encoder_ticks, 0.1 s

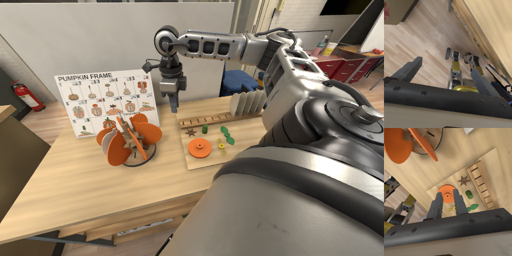R joints 99 67 -92 109 -85 94 6, 408 -312 223, 0 0 -100, 58 -81 0, 24. L joints 110 71 -80 135 -65 105 -113, 280 250 302, 0 0 -100, 0 -100 0, 110. Torso joints 453. Base. Head -48 45. Camera 94 -60 508, 47 -52 -71, -74 -67 0
3176,2816,998,3293,1083,3122,2121,24,3294,2858,1134,3580,1308,3242,766,110,453,0,0,2048,1503,2561

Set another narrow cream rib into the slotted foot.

3168,2921,1006,3276,1069,3134,2181,24,3294,2857,1134,3580,1308,3243,767,110,453,0,0,2048,1504,2561
